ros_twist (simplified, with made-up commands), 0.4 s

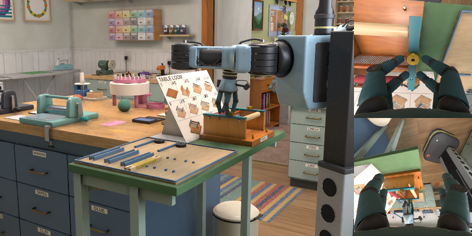R 522 -261 188, -14 46 -88, -95 -30 0, 112, tips 19 -66 131, 19 66 131, -19 66 131, -19 -66 131. L 446 113 131, 7 5 -100, -53 85 1, 33, tips 19 24 131, 19 -25 131, -19 -15 128, -19 15 129. Base. Camera -1029 1111 435, 87 -46 -18, -47 -89 0

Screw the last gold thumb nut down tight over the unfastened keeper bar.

right_twist: {linear: {x: 0.000, y: 0.000, z: 0.000}, angular: {x: 0.00, y: 0.00, z: 0.00}}
right_gripper: {position: 0.112}
right_thumb: {thumb_x: 0.000, thumb_y: 0.000, thumb_z: 0.000}
right_index: {index_x: 0.000, index_y: 0.000, index_z: 0.000}
right_middle: {middle_x: 0.000, middle_y: 0.000, middle_z: 0.000}
right_ring: {ring_x: 0.000, ring_y: 0.000, ring_z: 0.000}
left_twist: {linear: {x: -0.005, y: 0.005, z: 0.004}, angular: {x: -0.03, y: -0.01, z: 0.30}}
left_gripper: {position: 0.036}
left_thumb: {thumb_x: 0.000, thumb_y: -0.005, thumb_z: 0.000}
left_index: {index_x: 0.000, index_y: 0.005, index_z: 0.000}
left_middle: {middle_x: 0.000, middle_y: -0.009, middle_z: 0.001}
left_ring: {ring_x: 0.000, ring_y: 0.009, ring_z: 0.001}
cmd_vel: {linear: {x: 0.000, y: 0.000}, angular: {z: 0.000}}
